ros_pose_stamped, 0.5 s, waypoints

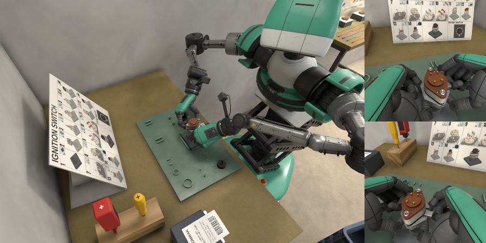R 532 -40 69, -4 61 -79, 100 -2 -7, 1, tips 18 35 106, 18 59 108, 6 44 74, -10 40 66, -21 39 59. L 533 -10 68, -6 -62 -78, -100 2 6, 1, tips 17 -36 106, 18 -59 108, 6 -44 74, -10 -40 66, -21 -39 59. Base. Camera 853 441 745, -33 -58 -74, -87 49 0
right_pose: {position: {x: 0.5318, y: -0.0402, z: 0.0691}, orientation: {x: -0.682, y: -0.656, z: -0.209, w: 0.249}}
right_gripper: {position: 0.0008}
right_thumb: {thumb_x: 0.0177, thumb_y: 0.0354, thumb_z: 0.1060}
right_index: {index_x: 0.0182, index_y: 0.0588, index_z: 0.1080}
right_middle: {middle_x: 0.0063, middle_y: 0.0437, middle_z: 0.0743}
right_ring: {ring_x: -0.0096, ring_y: 0.0399, ring_z: 0.0663}
right_little: {little_x: -0.0214, little_y: 0.0391, little_z: 0.0594}
left_pose: {position: {x: 0.5330, y: -0.0097, z: 0.0676}, orientation: {x: 0.669, y: -0.666, z: 0.210, w: 0.255}}
left_gripper: {position: 0.0005}
left_thumb: {thumb_x: 0.0175, thumb_y: -0.0357, thumb_z: 0.1056}
left_index: {index_x: 0.0182, index_y: -0.0588, index_z: 0.1081}
left_middle: {middle_x: 0.0062, middle_y: -0.0435, middle_z: 0.0743}
left_ring: {ring_x: -0.0095, ring_y: -0.0400, ring_z: 0.0657}
left_little: {little_x: -0.0209, little_y: -0.0387, little_z: 0.0595}
base: {forward: 0.0000, left: 0.0000, turn_left: 0.000}

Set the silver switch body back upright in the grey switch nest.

right_pose: {position: {x: 0.5318, y: -0.0402, z: 0.0671}, orientation: {x: -0.682, y: -0.656, z: -0.208, w: 0.248}}
right_gripper: {position: 0.0005}
right_thumb: {thumb_x: 0.0180, thumb_y: 0.0358, thumb_z: 0.1051}
right_index: {index_x: 0.0183, index_y: 0.0593, index_z: 0.1079}
right_middle: {middle_x: 0.0061, middle_y: 0.0438, middle_z: 0.0743}
right_ring: {ring_x: -0.0097, ring_y: 0.0400, ring_z: 0.0667}
right_little: {little_x: -0.0209, little_y: 0.0391, little_z: 0.0594}
left_pose: {position: {x: 0.5330, y: -0.0097, z: 0.0656}, orientation: {x: 0.669, y: -0.666, z: 0.210, w: 0.255}}
left_gripper: {position: 0.0009}
left_thumb: {thumb_x: 0.0176, thumb_y: -0.0358, thumb_z: 0.1061}
left_index: {index_x: 0.0178, index_y: -0.0579, index_z: 0.1072}
left_middle: {middle_x: 0.0060, middle_y: -0.0439, middle_z: 0.0742}
left_ring: {ring_x: -0.0098, ring_y: -0.0401, ring_z: 0.0652}
left_little: {little_x: -0.0206, little_y: -0.0386, little_z: 0.0594}
base: {forward: -0.0001, left: 0.0000, turn_left: 0.000}
